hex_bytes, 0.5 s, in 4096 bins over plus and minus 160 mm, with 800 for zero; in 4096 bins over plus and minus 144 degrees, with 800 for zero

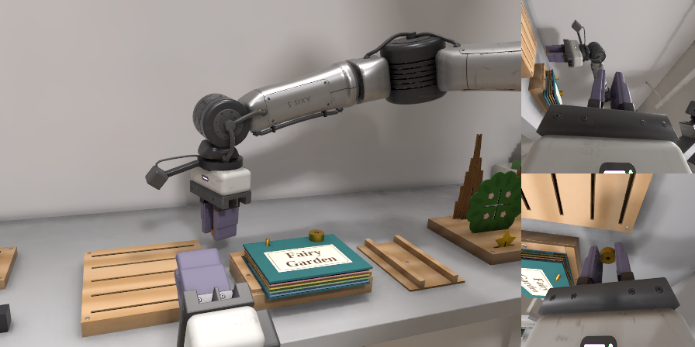R -56 290 676, 0 100 0, -62 -1 78, 23. L -50 207 377, -31 -42 85, 14 -91 -40, 13. Base. Camera 343, 1 28 96, 100 -4 0

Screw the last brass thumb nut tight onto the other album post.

7FE7156AB804801625DC8800800800800800800DC0800800800
